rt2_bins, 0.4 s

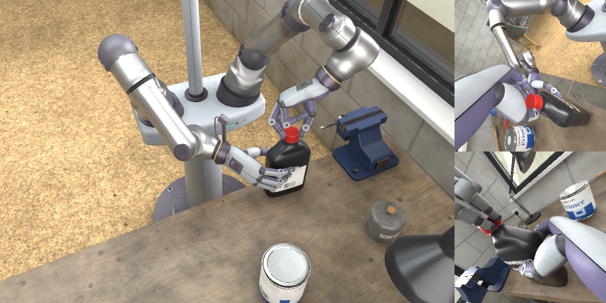R 541 68 1015, 0 95 -30, 100 0 1, 49, tips 16 18 137, 25 83 138, 5 83 138, -15 84 134. L 535 83 1125, 28 -14 -95, 42 91 -1, 30, tips 16 -27 137, 25 -75 138, 5 -73 138, -11 -28 70. Camera 1166 -328 1881, -62 24 -75, 35 94 0

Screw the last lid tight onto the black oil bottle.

0 128 128 128 128 128 128 173 128 128 128 128 128 128 128 128 128 128 128 128 128 128 128 128 127 114 217 128 128 128 128 128 128 128 128 128 128 128 128
